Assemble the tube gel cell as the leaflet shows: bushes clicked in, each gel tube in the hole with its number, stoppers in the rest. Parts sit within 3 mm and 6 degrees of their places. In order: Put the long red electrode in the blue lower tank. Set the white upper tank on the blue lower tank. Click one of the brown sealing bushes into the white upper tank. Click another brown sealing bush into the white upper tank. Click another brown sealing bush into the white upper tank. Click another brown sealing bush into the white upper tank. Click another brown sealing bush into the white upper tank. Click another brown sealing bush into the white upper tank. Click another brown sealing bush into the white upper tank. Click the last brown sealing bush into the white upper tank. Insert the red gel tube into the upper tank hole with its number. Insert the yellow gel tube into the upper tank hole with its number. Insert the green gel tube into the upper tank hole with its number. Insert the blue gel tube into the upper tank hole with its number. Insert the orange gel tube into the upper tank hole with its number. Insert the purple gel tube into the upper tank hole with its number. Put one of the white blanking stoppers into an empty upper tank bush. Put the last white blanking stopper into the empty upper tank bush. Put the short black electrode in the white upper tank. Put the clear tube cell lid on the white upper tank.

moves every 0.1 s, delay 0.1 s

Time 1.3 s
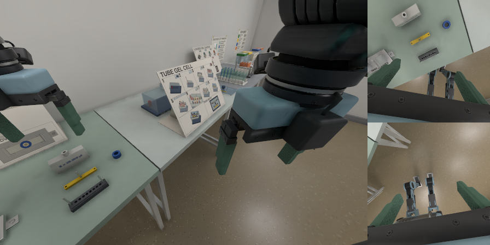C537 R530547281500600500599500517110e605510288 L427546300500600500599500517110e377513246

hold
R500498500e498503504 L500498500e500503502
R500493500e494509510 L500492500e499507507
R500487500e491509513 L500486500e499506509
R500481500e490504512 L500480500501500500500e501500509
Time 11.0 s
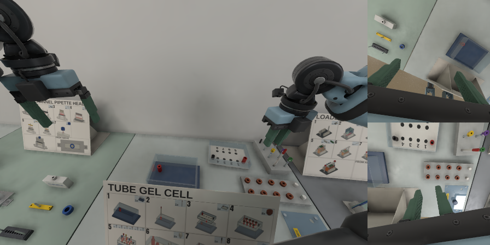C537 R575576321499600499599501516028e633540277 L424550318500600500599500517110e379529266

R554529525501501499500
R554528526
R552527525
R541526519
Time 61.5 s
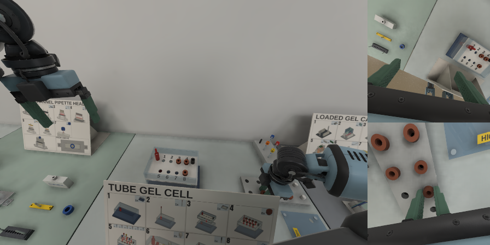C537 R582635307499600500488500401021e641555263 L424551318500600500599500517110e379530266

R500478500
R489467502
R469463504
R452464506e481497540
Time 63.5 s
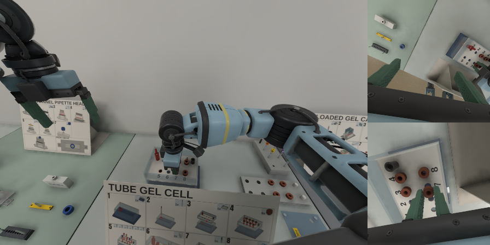C537 R492609317500600500488500401021e569551315 L424551318500600500599500517110e379530266

hold
hold
R501505501
R501509501
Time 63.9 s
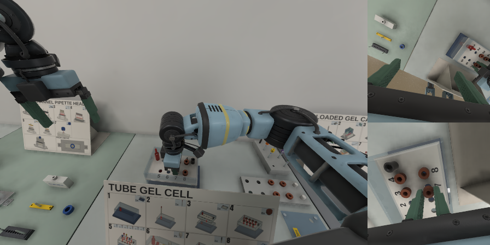C537 R492610318500600500488500401021e569552315 L424551318500600500599500517110e379530266

R501511501
R500512500
R500513500
R500514500
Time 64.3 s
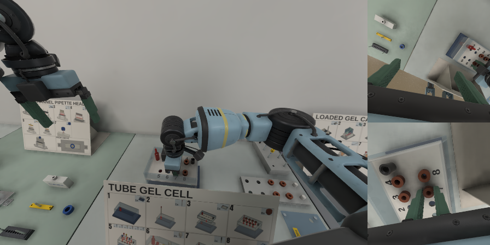C537 R492614318500600500488500401021e570554315 L424551318500600500599500517110e379530266

R501514500
hold
R501508500
R501503500
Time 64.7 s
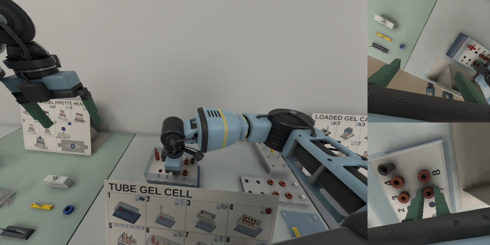C537 R492614318500600500488500401021e570555315 L424551318500600500599500517110e379530266

R501499500
R501496500
hold
R500496500
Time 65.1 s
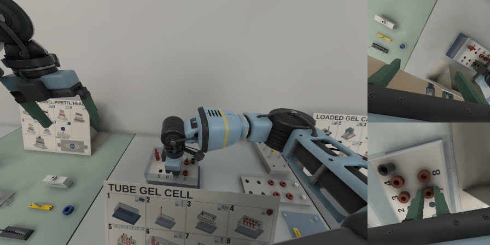C537 R492614317500600500488500401021e570554314 L424551318500600500599500517110e379530266

hold
hold
hold
R500502500
R500505500
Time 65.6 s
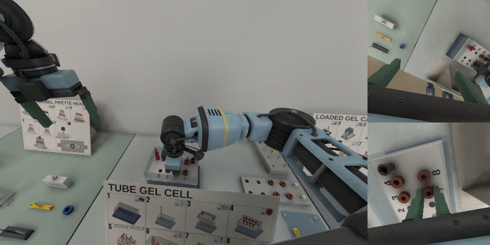C537 R492613318500600500488500401021e570554315 L424551318500600500599500517110e379529266

R500504500
hold
hold
R500501500500500500511
hold
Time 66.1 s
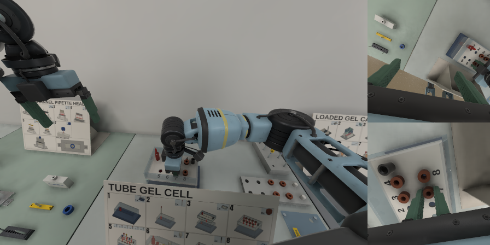C537 R492614318500600500488500401021e570555315 L424551318500600500599500517110e379530266

hold
R500501500
R500493500
R500480500
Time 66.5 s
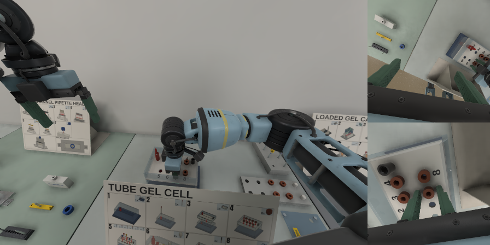C537 R492614318500600500488500401032e570555315 L424551318500600500599500517110e379530266

R511470500
R531471500
R548474500e548484492
R558479499499500500500e556487487
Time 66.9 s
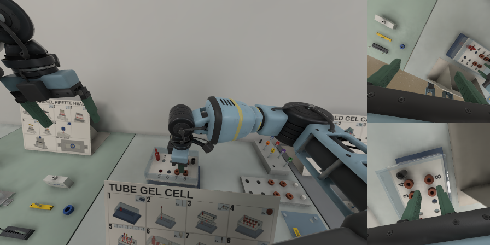C537 R501603318500600501488501401032e576549314 L424551318500600500599500517110e379530266

R562484500e560491481
R564490500
R563495500
R564501500
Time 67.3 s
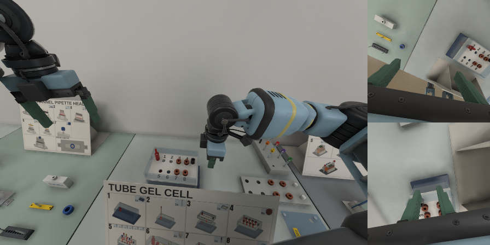C537 R527597318499600501488501401032e601545306 L424551318500600500599500517110e379530266

R564507500499500500500
R563513500
R561520500
R559525500
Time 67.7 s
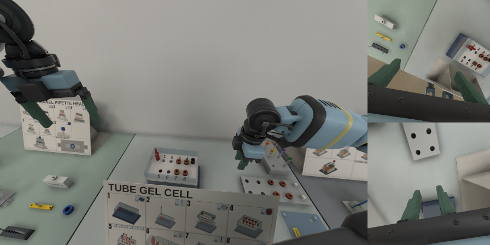C537 R554601318499600500488500401032e623548290 L424551318500600500599500517110e379530266

R557529500
R555534500
R553538500
R550540500
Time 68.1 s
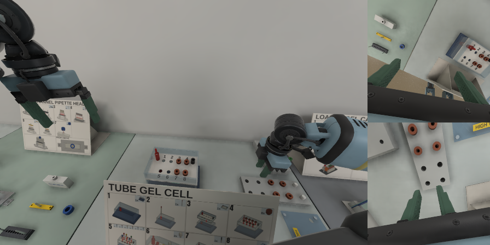C537 R579614318499600500488500401032e637552271 L424551318500600500599500517110e379530266

R543537500
R531532500
R518522501
R507510500
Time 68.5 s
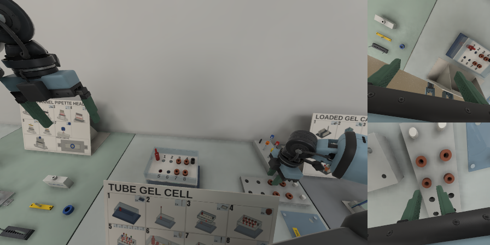C537 R595629318500600500488500401032e642553260 L424551318500600500599500517110e379530266

R501502500
hold
hold
R500510501
R501518501
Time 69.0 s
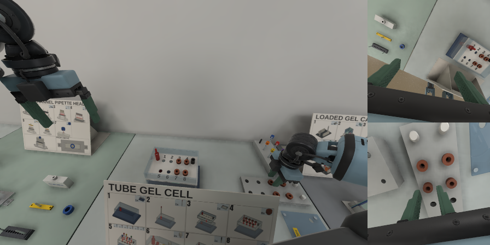C537 R596630319500600500488500401032e642553260 L424551318500600500599500517110e379530266

R501514500
hold
hold
hold
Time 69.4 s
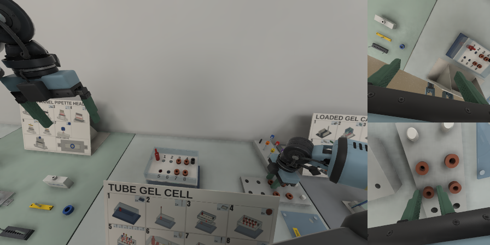C537 R596635319500600500488500401032e641554261 L424551318500600500599500517110e379530266

R500500500500500500468
hold
hold
hold
hold
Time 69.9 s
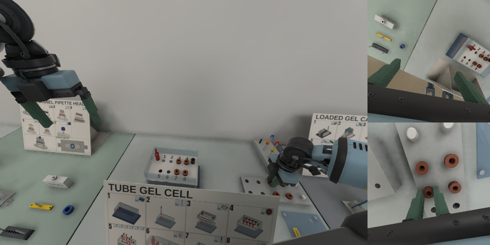C537 R596635319500600500488500401019e641554261 L424551318500600500599500517110e379530266

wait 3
R500493500
R500480501
R489470502
R472468503e495495514
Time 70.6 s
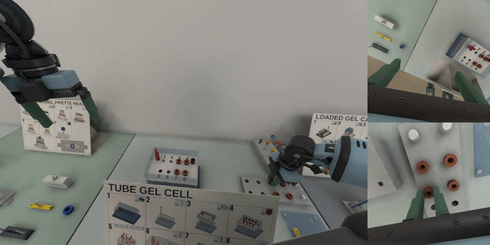C537 R596631319500600501488500401019e642553260 L424551318500600500599500517110e379530266

R456469505e489496527
R448470506
R444472507
R443474507
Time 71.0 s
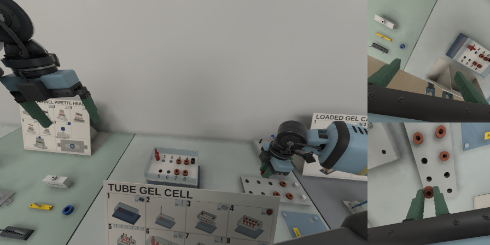C537 R580618320500600501488501401019e638552270 L424550318500600500599500517110e379529266

R442476507
R441478507e463493544
R440480507e459491542
R439481507e454491540
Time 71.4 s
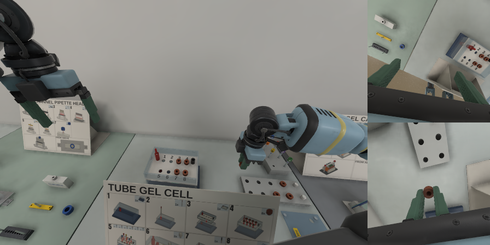C537 R555607323500600500488500401019e624550289 L424550318500600500599500517110e379529266

R440484507
R439486507
R438489507501500500500
R437491507
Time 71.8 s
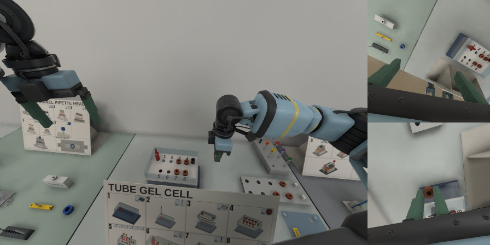C537 R529600326500600499488499401019e603547305 L424551318500600500599500517110e379530266

R438493507
R438496507e441494514
R442504507
R448515507
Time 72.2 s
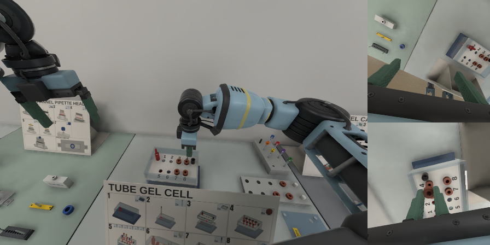C537 R502597329500600499488500401019e578546314 L424551318500600500599500517110e379530266

R462526505
R481531503
R496526501
R501513501
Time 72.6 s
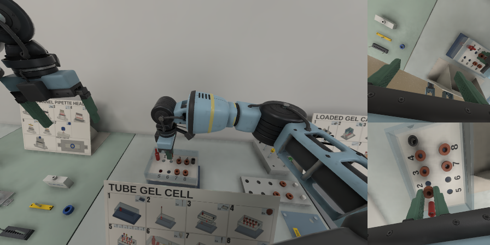C537 R485606331500600499488499401019e561550315 L424551318500600500599500517110e379530266

R501503500
hold
hold
hold
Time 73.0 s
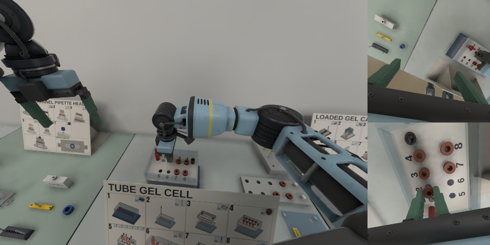C537 R485610331499600500488500401019e561552315 L424551318500600500599500517110e379530266

hold
hold
R501500500
hold
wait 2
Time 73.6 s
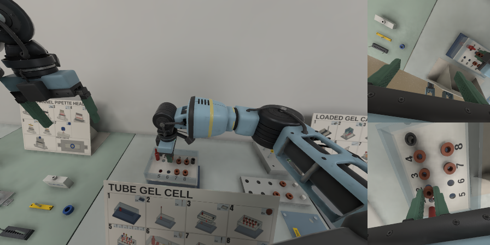C537 R485610331499600500488500401019e562552315 L424551318500600500599500517110e379530266

R500504501
R500508501
R500512500
R500512500
R500513500
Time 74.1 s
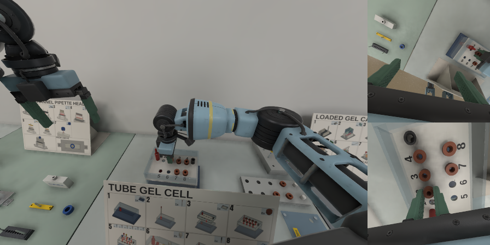C537 R485613331499600500488500401019e561553315 L424551318500600500599500517110e379530266

R500513500
R501513500
R501513500500499499500
R501509500
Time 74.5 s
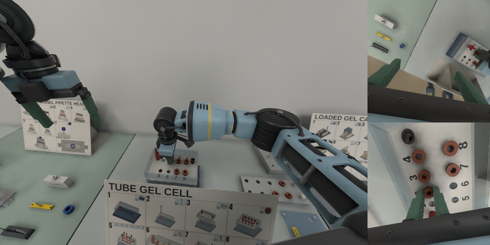C537 R485614332499600500488500401019e561554315 L424551318500600500599500517110e379530267

R501504500
R501500500
R500497500
R500496500
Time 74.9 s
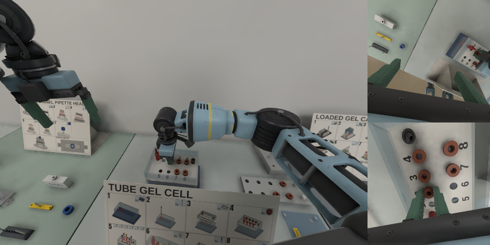C537 R485614331499600500489500401019e561554315 L424551318500600500599500517110e379530266

hold
hold
hold
R500501500
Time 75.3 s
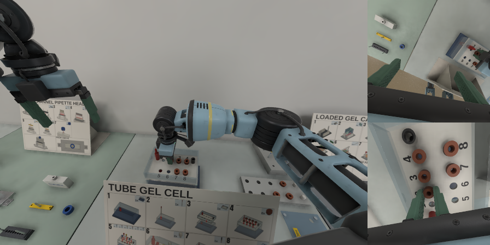C537 R485613331500600500489500401019e561554315 L424550318500600500599500517110e379529266

R500503500
R501503500
hold
hold
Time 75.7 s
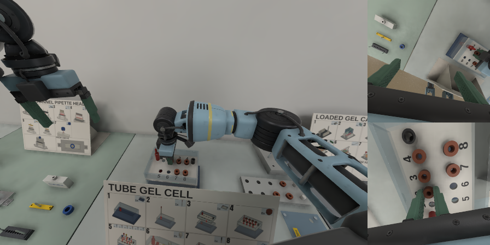C537 R485614331500600500489500401019e561554315 L424551318500600500599500517110e379530266

hold
hold
R500501500500500500513
hold
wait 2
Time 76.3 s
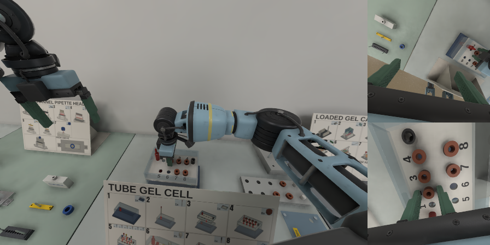C537 R485614331499600500489500401032e561554315 L424551318500600500599500517110e379530266

R500492500
R500479500
R503465499
R507457498
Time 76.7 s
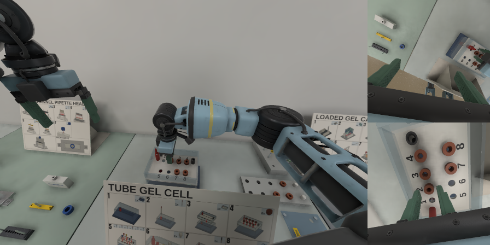C537 R486608331500600500489500401032e562552315 L424551318500600500599500517110e379530266

R521462495
R539479490
R554499488
R560513487
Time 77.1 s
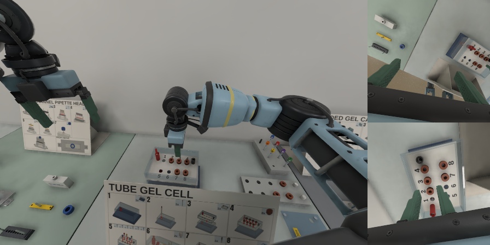C537 R498596328500600501489501401032e571545315 L424551318500600500599500517110e379530266

R560520486e559508485
R560521486
R559520486499500500500
R559521485
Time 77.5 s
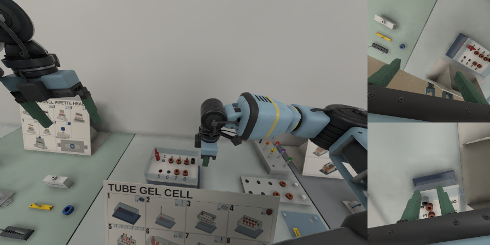C537 R523603323499600501489501401032e597548308 L424551318500600500599500517110e379530266

R560521486
R559521486
R559521486
R559520486
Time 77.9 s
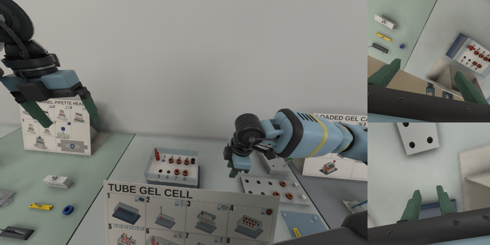C537 R549612317499600501489501401032e620553293 L424551318500600500599500517110e379530266

R559520486499500500500
R559520486
R560521486
R560521486
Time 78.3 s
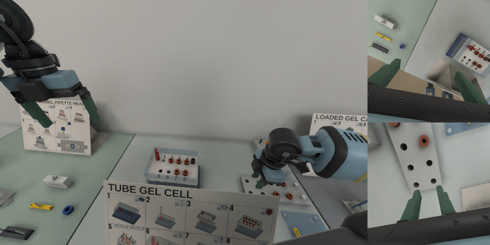C537 R574621311499600500489500401032e637553271 L424551318500600500599500517110e379530266

R551520488
R536519492
R521515496
hold
